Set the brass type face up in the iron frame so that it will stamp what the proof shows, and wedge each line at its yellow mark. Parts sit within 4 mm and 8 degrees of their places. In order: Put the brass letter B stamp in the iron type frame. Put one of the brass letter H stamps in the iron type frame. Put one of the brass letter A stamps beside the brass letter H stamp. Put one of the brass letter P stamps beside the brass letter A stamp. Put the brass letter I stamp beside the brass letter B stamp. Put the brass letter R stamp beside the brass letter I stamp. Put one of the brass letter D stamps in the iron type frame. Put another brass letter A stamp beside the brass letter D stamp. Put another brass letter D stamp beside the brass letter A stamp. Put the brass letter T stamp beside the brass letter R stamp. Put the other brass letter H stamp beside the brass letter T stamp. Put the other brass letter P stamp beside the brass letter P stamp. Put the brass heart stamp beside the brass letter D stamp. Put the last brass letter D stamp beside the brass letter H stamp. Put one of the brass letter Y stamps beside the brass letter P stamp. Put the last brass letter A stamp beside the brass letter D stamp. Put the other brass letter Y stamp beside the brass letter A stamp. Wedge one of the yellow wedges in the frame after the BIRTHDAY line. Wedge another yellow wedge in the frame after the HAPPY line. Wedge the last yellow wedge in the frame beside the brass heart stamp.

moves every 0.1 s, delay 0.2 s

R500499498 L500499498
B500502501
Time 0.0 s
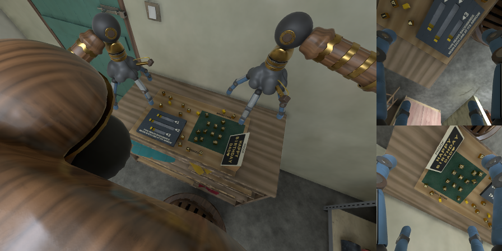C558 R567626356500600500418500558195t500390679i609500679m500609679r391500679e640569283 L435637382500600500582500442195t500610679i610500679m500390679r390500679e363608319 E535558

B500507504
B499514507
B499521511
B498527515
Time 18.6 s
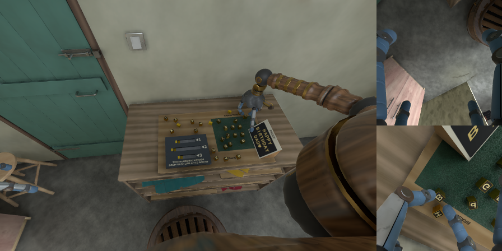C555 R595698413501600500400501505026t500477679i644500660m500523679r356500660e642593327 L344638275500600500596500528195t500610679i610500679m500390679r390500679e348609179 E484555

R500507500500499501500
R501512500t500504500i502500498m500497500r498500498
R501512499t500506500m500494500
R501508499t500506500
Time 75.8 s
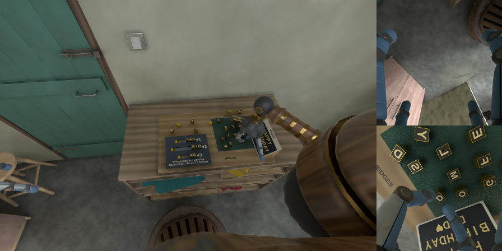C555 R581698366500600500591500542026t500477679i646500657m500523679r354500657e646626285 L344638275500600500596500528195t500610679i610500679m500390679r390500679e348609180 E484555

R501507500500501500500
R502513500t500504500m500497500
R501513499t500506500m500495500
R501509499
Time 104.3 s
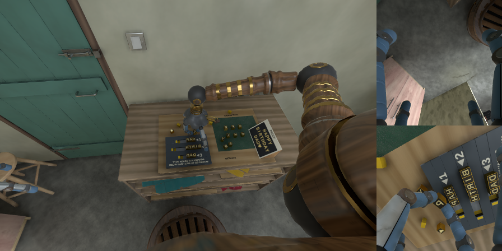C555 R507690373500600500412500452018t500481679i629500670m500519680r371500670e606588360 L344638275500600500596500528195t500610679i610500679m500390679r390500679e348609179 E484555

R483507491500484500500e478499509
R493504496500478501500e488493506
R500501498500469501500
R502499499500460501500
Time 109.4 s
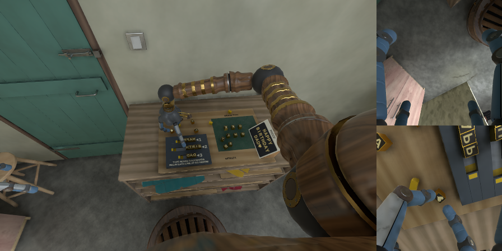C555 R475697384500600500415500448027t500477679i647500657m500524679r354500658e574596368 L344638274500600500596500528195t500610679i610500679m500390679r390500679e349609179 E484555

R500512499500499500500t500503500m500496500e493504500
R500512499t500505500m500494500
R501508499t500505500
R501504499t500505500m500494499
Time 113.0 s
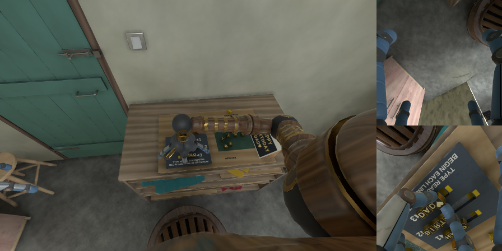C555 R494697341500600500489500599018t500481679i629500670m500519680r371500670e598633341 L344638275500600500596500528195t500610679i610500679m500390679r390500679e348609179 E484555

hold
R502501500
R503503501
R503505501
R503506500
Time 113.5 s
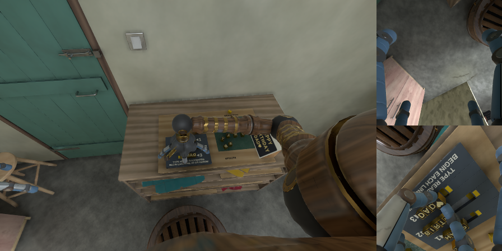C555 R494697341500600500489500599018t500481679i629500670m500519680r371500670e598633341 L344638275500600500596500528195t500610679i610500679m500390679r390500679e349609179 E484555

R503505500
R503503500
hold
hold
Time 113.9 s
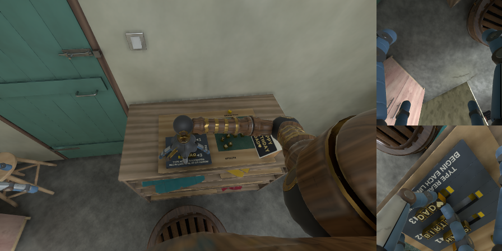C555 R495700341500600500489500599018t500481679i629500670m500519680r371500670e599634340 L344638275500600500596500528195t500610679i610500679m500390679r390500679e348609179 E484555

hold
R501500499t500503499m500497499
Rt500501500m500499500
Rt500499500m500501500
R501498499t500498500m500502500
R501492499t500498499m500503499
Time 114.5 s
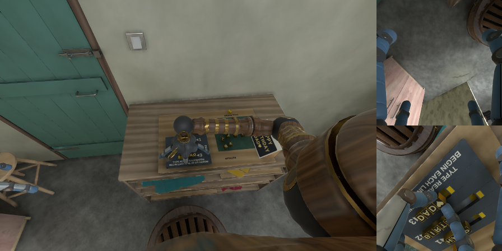C555 R495701342500600500489500599019t500480680i629500670m500519680r371500670e599634340 L344638275500600500596500528195t500610679i610500679m500390679r390500679e348609179 E484555

R503487500t500497499m500503499
R509487501500498500500i504500498m500504500r496500498
R516488503500496500500i510500493m500503500r490500493
R528490507500493500500i513500491m500501500r487500491e526481499
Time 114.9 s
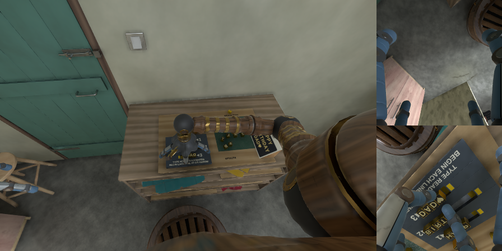C555 R496698342500600500489500599023t500478679i629500670m500521679r371500670e600633340 L344638275500600500596500528195t500610679i610500679m500390679r390500679e348609179 E484555

R539493510500492500500i511500491r489500491e537477494
R547495511500492500500i508500494r492500493e543476487
R550497512500492500500i505500496e545475483
R551498512500492500500r495500496e544473480
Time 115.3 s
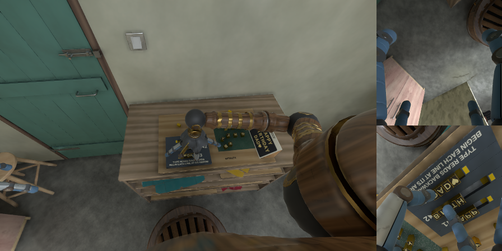C555 R510693345500600500478500598027t500477679i642500661m500524679r358500661e611626339 L344638275500600500596500528195t500610679i610500679m500390679r390500679e349609179 E484555

R551499513500492500500r495500496e541472478
R551501513500492499500
R551502513500492499500r496500496
R548504511500492500500r498500498
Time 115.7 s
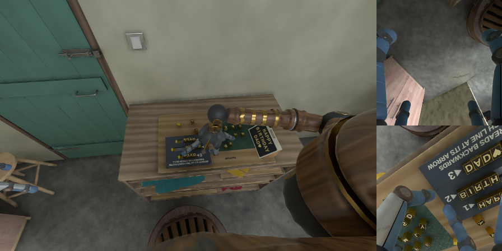C555 R532693351500600501466499594027t500477679i646500658m500524679r357500660e631614329 L344638275500600500596500528195t500610679i610500679m500390679r390500679e348609179 E484555

R542506510500492500500
R532508508500493500500
R520510505500495499500
R510506502500497499500
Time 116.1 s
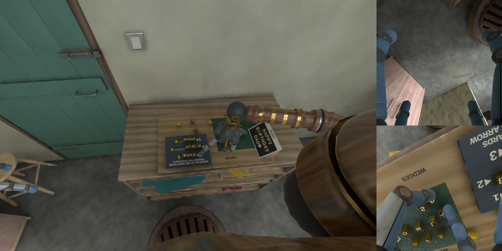C555 R549695356500600500455499589027t500477679i646500658m500524679r354500658e644604318 L344638275500600500596500528195t500610679i610500679m500390679r390500679e348609180 E484555

hold
hold
hold
hold
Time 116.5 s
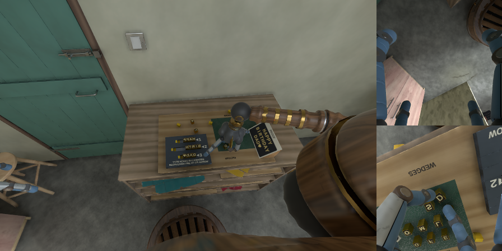C555 R555697357500600500450500587027t500477679i646500658m500524679r354500658e647602315 L344638275500600500596500528195t500610679i610500679m500390679r390500679e348609180 E484555

hold
R500500499
hold
R500500499
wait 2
R501506500500503500500
R501513501500505500500t500503500m500496499
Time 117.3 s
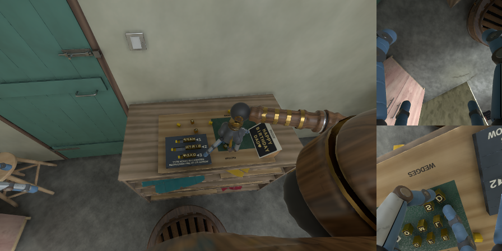C555 R554697357500600500451500587027t500477679i646500658m500524679r354500658e647602316 L344638275500600500596500528195t500610679i610500679m500390679r390500679e348609180 E484555

R501513500t500505500m500494499
R501509499t500505500
R501504499t500505500m500495500
R500501499t500501499m500498499
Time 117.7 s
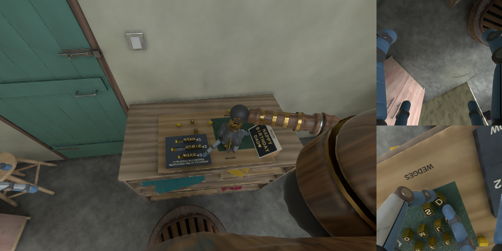C555 R554702357500600500454500589022t500479679i646500658m500521679r354500658e646605315 L344638275500600500596500528195t500610679i610500679m500390679r390500679e348609180 E484555

Rt500503498i497500502m500494497r505500504
Ri495500505r507500506
R501499499t500505498i494500505m500493497r508500506
R501495499i492500506r508500506
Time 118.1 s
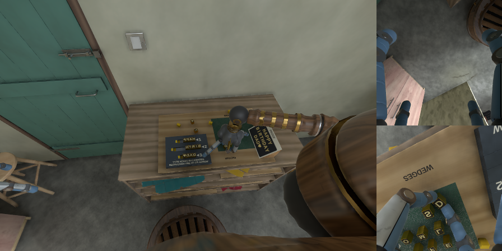C555 R554703357500600500454500589019t500481679i645500658m500519679r355500658e645606315 L344638275500600500596500528195t500610679i610500679m500390679r390500679e348609180 E484555

R499490499i492500506r508500506e501493504
R493481499500502500500i493500505r507500505e498493508
R485475499500505500500i494500504r506500504e494497512
R472476498500506500500e486504520
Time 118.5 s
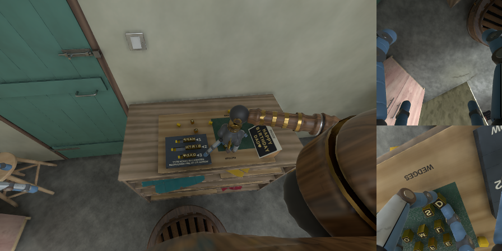C555 R554701357500600500454500589018t500481679i636500665m500519679r365500666e646604315 L344638275500600500596500528195t500610679i610500679m500390679r390500679e348609180 E484555

R461480498500507500500i496500502e476511528
R453487497500508500500e468518532
R449493496500507500500e462522533
R448497495500507500500e458521533
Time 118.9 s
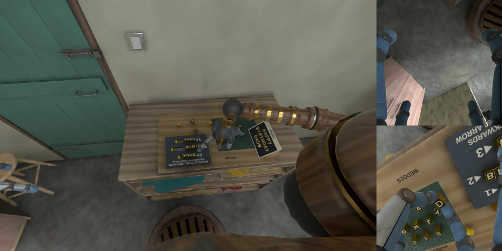C555 R542691357500600500463500593018t500481679i630500669m500519679r370500670e640606324 L344638275500600500596500528195t500610679i610500679m500390679r390500679e348609180 E484555

R448498496500507501500e456520530
R448500496500507501500e454521527
R450502496501507500500e453520524
R453503496501507500500e455518519
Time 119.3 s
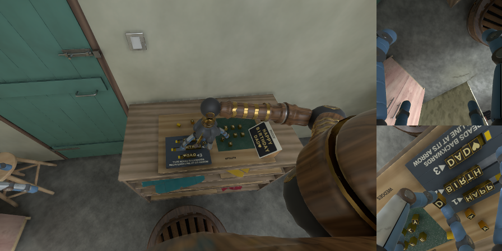C555 R520689355500600500474500596018t500481679i629500670m500519679r370500670e622615337 L344638275500600500596500528195t500610679i610500679m500390679r390500679e348609179 E484555

R458504497500507501500e459516514
R469507497500507501500e470513508
R481509498501505501500
R492512499
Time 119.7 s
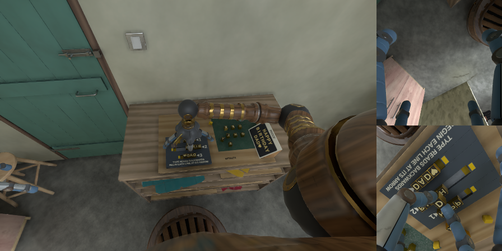C555 R498691354501600499485501599018t500481679i629500670m500519679r370500670e602623346 L344638275500600500596500528195t500610679i610500679m500390679r390500679e349609179 E484555

R499515499
R502510499500500501500
hold
hold
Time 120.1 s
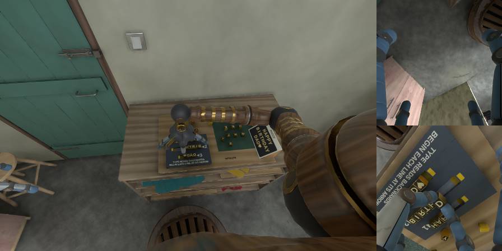C555 R493696353501600500489500599018t500481679i629500670m500519679r370500670e596627347 L344638275500600500596500528195t500610679i610500679m500390679r390500679e349609179 E484555

hold
R502501500
R503503501501501500500
R503505500
R502506499
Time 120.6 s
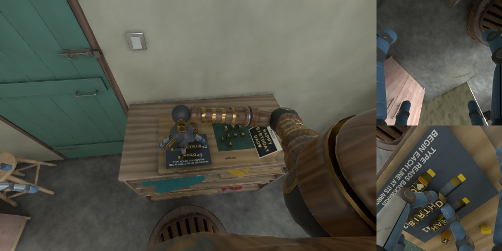C555 R493698354500600500489500599018t500481679i629500670m500519679r370500670e597628346 L344638275500600500596500528195t500610679i610500679m500390679r390500679e349609179 E484555

R503505499
R503502500
R503500500
hold
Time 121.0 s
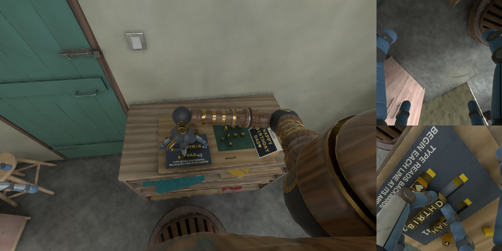C555 R494700354500600500490500600018t500481679i629500670m500519679r370500670e597629345 L344638275500600500596500528195t500610679i610500679m500390679r390500679e349609179 E484555

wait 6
Rt500502499m500496498
R501500500t500501500m500499500
Rt500499500m500501500
R501498499t500498500m500502500
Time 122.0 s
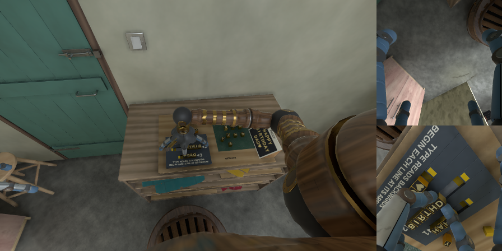C555 R494700354500600501490499600018t500481679i629500670m500519679r370500670e598629345 L344638275500600500596500528195t500610679i610500679m500390679r390500679e349609179 E484555

R502492499t500498499m500503499
R503487500t500497500m500503500
R508487501500503500500i505500497m500503500r495500497
R515489503499507500500t500498500i511500493r490500493e513496497
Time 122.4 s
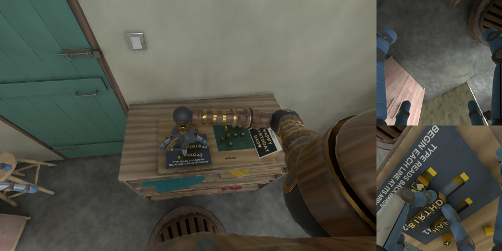C555 R494700354500600501490499600021t500479679i629500670m500521680r370500670e598628345 L344638275500600500596500528195t500610679i610500679m500390679r390500679e349609179 E484555

R527490506499510500500i512500492r488500491e523495491
R538492510500512500500i511500492r489500492e532495484
R546495512500512500500i507500494r492500494e537495478
R549497512500512500500e538495475
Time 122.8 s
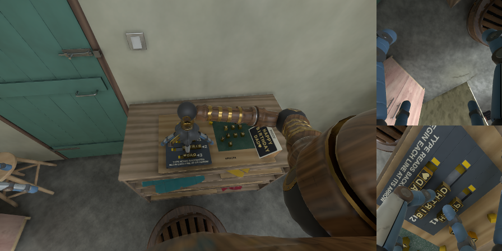C555 R501694356500600500500500600027t500477679i638500664m500523679r362500664e604626343 L344638275500600500596500528195t500610679i610500679m500390679r390500679e349609179 E484555

R550499512500512500500i502500498e536494474
R549500512500512500500i505500496r500500499e534493473
R549500513500512499500i505500496
R549501513500512499500r498500498
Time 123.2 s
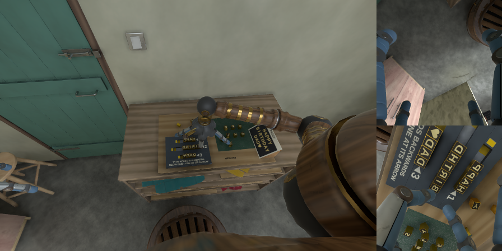C555 R521692361500600500518500598027t500476679i642500661m500524679r355500659e621624331 L344638275500600500596500528195t500610679i610500679m500390679r390500679e348609179 E484555

R546504512500512500500r497500497
R541507511500512500500r497500497e519497476
R531509508500511499500r495500496
R520510505500509499500
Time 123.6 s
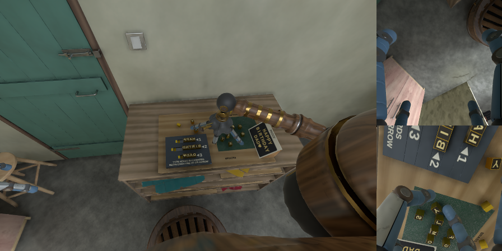C555 R542693367500600500536500593027t500476679i645500658m500524679r358500661e634622318 L344638275500600500596500528195t500610679i610500679m500390679r390500679e348609179 E484555

R509506502r495500496
Rr496500496
Rr498500498
hold
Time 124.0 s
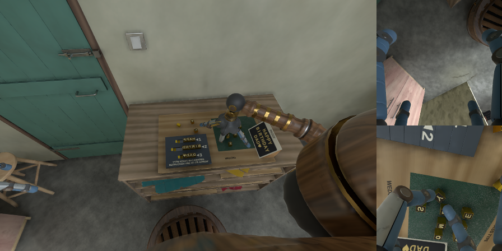C555 R552697370500600500548500588027t500476679i645500659m500524679r356500659e638622312 L344638275500600500596500528195t500610679i610500679m500390679r390500679e348609180 E484555

R501500499
hold
R501503499
R501510499
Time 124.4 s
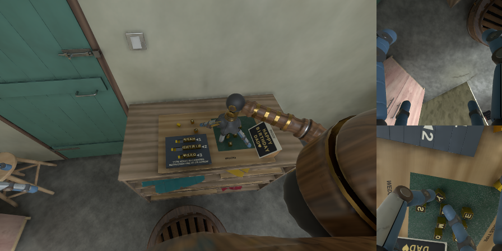C555 R552697370500600500548500588027t500476679i645500659m500524679r354500657e638622312 L344638275500600500596500528195t500610679i610500679m500390679r390500679e348609180 E484555

R501513499t500505500i501500499m500494500
R501511499
R501507499t500505500m500494500
Rt500506500m500493499
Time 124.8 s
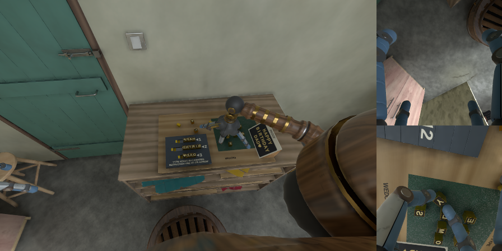C555 R552702370500600500548500588023t500479679i644500659m500522680r354500657e637624311 L344638275500600500596500528195t500610679i610500679m500390679r390500679e348609180 E484555

Rt500503498i501500499m500494497r502500502
Rt500504497i498500502m500493496r507500506
R501500500i496500503
Ri495500504r507500506
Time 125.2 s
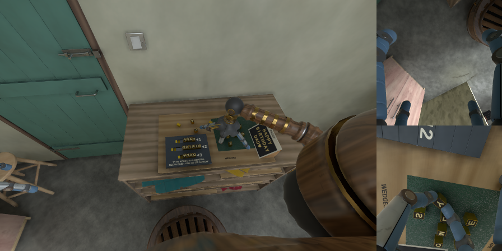C555 R552703370500600500548500588018t500481680i643500660m500519680r354500658e637624311 L344638275500600500596500528195t500610679i610500679m500390679r390500679e348609180 E484555

Rm500495497r507500505
R500495499
R499489499i501500499r503500502
R493481499500496500500m500494497r504500503e500491510
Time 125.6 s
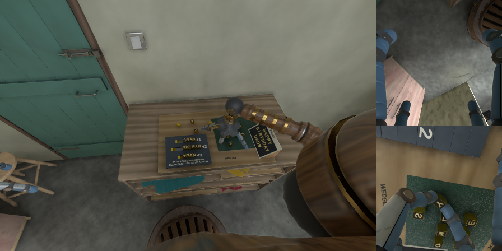C555 R552703370500600500548500588018t500481679i635500667m500519679r364500666e637625311 L344638275500600500596500528195t500610679i610500679m500390679r390500679e348609180 E484555

R485475498500493500500r505500503e497488518
R472475498500490500500e488491527
R461481497500488500500e479497533
R452487497500488500500e471500537
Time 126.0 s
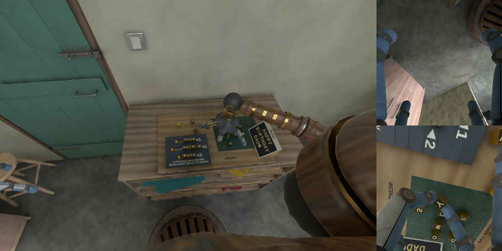C555 R547694370500600500541500591018t500481679i633500669m500519679r369500669e637621315 L344638275500600500596500528195t500610679i610500679m500390679r390500679e348609180 E484555

R449492496500488500500e466502537
R448496496500488501500e462503536
R448499495500488501500e460504534
R448500495500488501500e457503532
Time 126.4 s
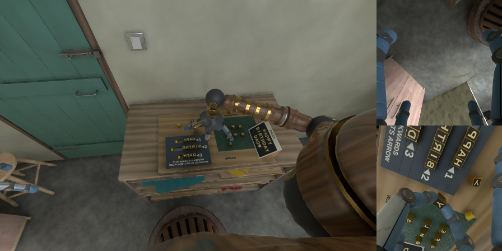C555 R528690369501600500526500597018t500481679i633500669m500519679r371500670e625621330 L344638275500600500596500528195t500610679i610500679m500390679r390500679e348609179 E484555

R449501496500488501500
R452503496501488501500
R457504496501488501500
R469506497500490501500e471499515
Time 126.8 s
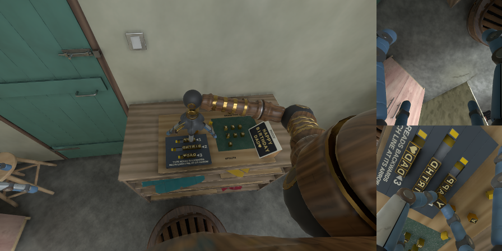C555 R502690367501600500505500600018t500481679i633500669m500519679r371500670e606622344 L344638275500600500596500528195t500610679i610500679m500390679r390500679e348609179 E484555

R481508498500492501500
R492512499501495501500
R499515500
R502510499
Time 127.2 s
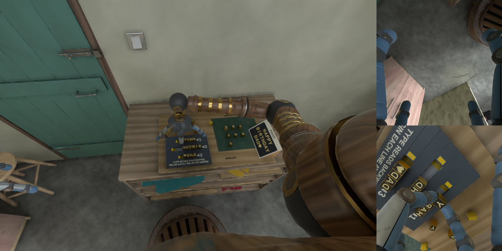C555 R490693366501600500490500600018t500481679i633500669m500519679r371500670e593622351 L344638275500600500596500528195t500610679i610500679m500390679r390500679e349609179 E484555

R502503499
hold
hold
R502501500
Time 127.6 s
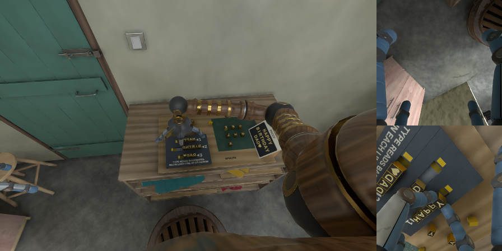C555 R490697366500600500490500599018t500481679i633500669m500519679r371500670e593624350 L344638275500600500596500528195t500610679i610500679m500390679r390500679e348609179 E484555

R503503500
R503505499
R502506499
R503505500
hold
